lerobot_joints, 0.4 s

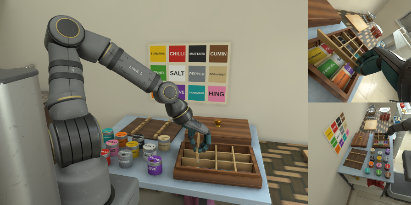R joints -47 34 -84 133 24 20 34, 347 -237 92, 4 5 -100, 13 -99 -4, 0, tips 13 32 104, 18 45 104, 4 45 102. Torso joints 517. Base. Camera -365 -323 478, 91 29 -30, 29 -95 -3
{"j1.pos": -47.4, "j2.pos": 34.1, "j3.pos": -84.2, "j4.pos": 133.0, "j5.pos": 24.0, "j6.pos": 19.8, "j7.pos": 34.3, "grip.pos": 0, "thumb_x.pos": 13.1, "thumb_y.pos": 32.1, "thumb_z.pos": 104.3, "index_x.pos": 18.3, "index_y.pos": 44.8, "index_z.pos": 103.8, "middle_x.pos": 3.5, "middle_y.pos": 44.5, "middle_z.pos": 101.9, "t1.pos": 516.6, "forward.pos": 0.0, "left.pos": 0.0, "turn_left.pos": 0.0}

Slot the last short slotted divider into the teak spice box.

{"j1.pos": -39.5, "j2.pos": 35.5, "j3.pos": -77.0, "j4.pos": 129.7, "j5.pos": 25.1, "j6.pos": 22.7, "j7.pos": 34.2, "grip.pos": 0, "thumb_x.pos": 14.0, "thumb_y.pos": 46.2, "thumb_z.pos": 98.7, "index_x.pos": 16.6, "index_y.pos": 38.4, "index_z.pos": 100.9, "middle_x.pos": 3.9, "middle_y.pos": 39.1, "middle_z.pos": 98.9, "t1.pos": 516.6, "forward.pos": 0.1, "left.pos": 0.0, "turn_left.pos": 0.0}
